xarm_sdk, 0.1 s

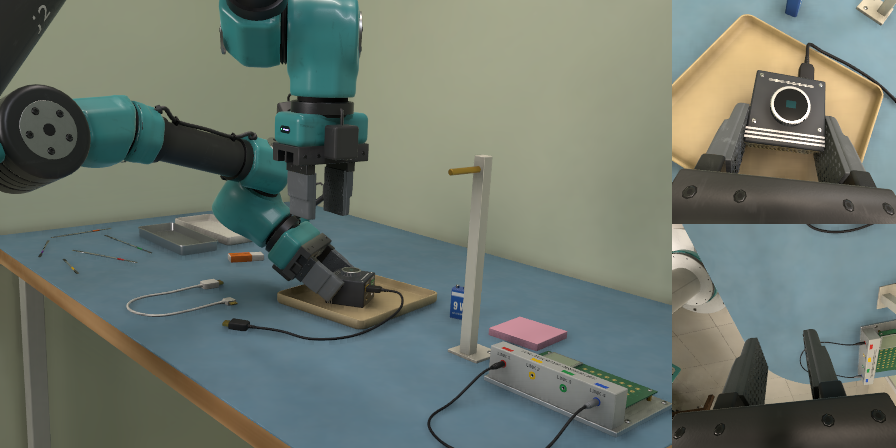R 607 -198 1001, 0 -1 -100, 90 -43 0, 36. L 853 -99 831, 14 -81 -56, -99 -17 0, 60. Camera -148 -612 1173, 87 45 -22, 47 -88 4
right.set_servo_cartesian([606.7, -198.2, 1001.4, 179.8, 0.4, 64.3])
right.set_gripper_position(325)
left.set_servo_cartesian([853.0, -98.6, 831.3, -179.7, -55.7, -80.7])
left.set_gripper_position(540)

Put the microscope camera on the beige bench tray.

right.set_servo_cartesian([606.7, -198.2, 1001.4, 179.8, 0.4, 64.2])
left.set_servo_cartesian([852.1, -99.1, 830.3, -179.6, -55.8, -80.8])
left.set_gripper_position(739)
